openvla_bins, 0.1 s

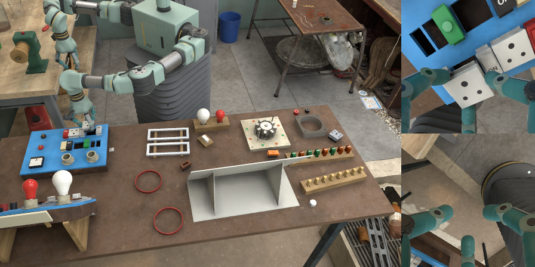R -621 -332 1538, 1 68 73, 94 -26 23, 41, tips 0 -29 147, 25 14 146, -25 14 146. L -497 -44 1401, 3 69 72, -99 13 -8, 49, tips 0 30 146, 29 -16 147, -29 -16 147. Base. Camera 1903, 1 -68 -73

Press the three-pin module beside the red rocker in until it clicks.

128 128 128 128 128 128 76 128 128 128 128 128 128 128 128 128 128 128 128 128 128 128 61 128 128 128 128 128 128 128 128 128 128 128 128
